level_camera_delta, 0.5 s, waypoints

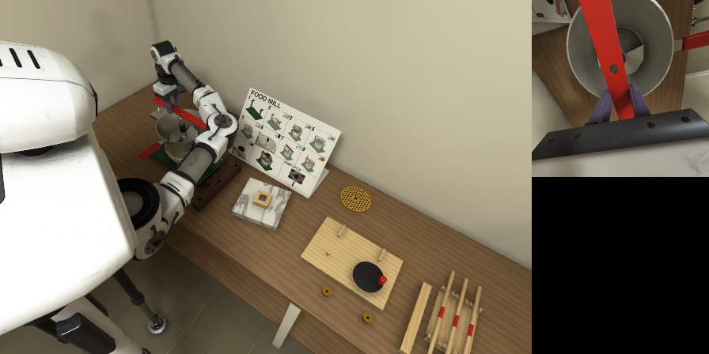R -291 766 958, 0 100 0, -56 0 -83, 31. Base. Camera 1786, 6 77 64, 100 -8 0

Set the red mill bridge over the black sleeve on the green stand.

R495507493500501500469 B500500500
